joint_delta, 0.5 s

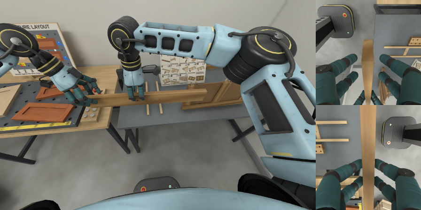R joints 109 7 -93 82 -71 92 74, 442 44 346, 0 0 -100, -100 0 0, 12, tips 18 -14 131, 19 14 131, -19 14 131, -19 -14 131. L joints 87 65 -68 108 -71 94 46, 443 224 355, 0 -35 -94, 100 -1 1, 38, tips 18 27 131, 19 -27 131, -19 -27 131, -19 27 131. Torso joints 770. Base. Camera 130 -6 664, 62 -7 -78, -10 -99 0

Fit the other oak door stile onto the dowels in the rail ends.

R502498500498501503500488t500527486i500460470m500460471r500540471 L479518500511505470485501t500500500i500500501m500500501r500500501 B500500500
